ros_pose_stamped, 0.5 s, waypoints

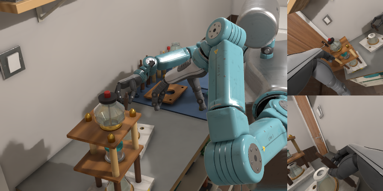R 596 -145 155, -13 87 -47, 97 21 11, 15, tips 15 31 124, 24 61 125, 6 62 125. L 341 269 401, 0 0 -100, -100 0 0, 96, tips 15 12 123, 21 -106 124, 4 -106 125. Base. Camera 280 1045 878, 17 -85 -50, -98 -17 -6
right_pose: {position: {x: 0.5959, y: -0.1455, z: 0.1553}, orientation: {x: -0.517, y: -0.684, z: -0.360, w: 0.368}}
right_gripper: {position: 0.0155}
right_thumb: {thumb_x: 0.0151, thumb_y: 0.0311, thumb_z: 0.1242}
right_index: {index_x: 0.0242, index_y: 0.0613, index_z: 0.1252}
right_middle: {middle_x: 0.0062, middle_y: 0.0618, middle_z: 0.1250}
left_pose: {position: {x: 0.3407, y: 0.2687, z: 0.4013}, orientation: {x: 0.708, y: -0.706, z: 0.000, w: 0.001}}
left_gripper: {position: 0.0960}
left_thumb: {thumb_x: 0.0152, thumb_y: 0.0120, thumb_z: 0.1231}
left_index: {index_x: 0.0212, index_y: -0.1057, index_z: 0.1242}
left_middle: {middle_x: 0.0041, middle_y: -0.1062, middle_z: 0.1253}
base: {forward: 0.0000, left: 0.0000, turn_left: 0.000}

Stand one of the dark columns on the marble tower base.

right_pose: {position: {x: 0.6543, y: -0.0948, z: 0.1747}, orientation: {x: -0.498, y: -0.525, z: -0.482, w: 0.494}}
right_gripper: {position: 0.0007}
right_thumb: {thumb_x: 0.0163, thumb_y: 0.0466, thumb_z: 0.1193}
right_index: {index_x: 0.0222, index_y: 0.0523, index_z: 0.1222}
right_middle: {middle_x: 0.0057, middle_y: 0.0542, middle_z: 0.1217}
left_pose: {position: {x: 0.3407, y: 0.2688, z: 0.4012}, orientation: {x: 0.708, y: -0.706, z: 0.000, w: 0.002}}
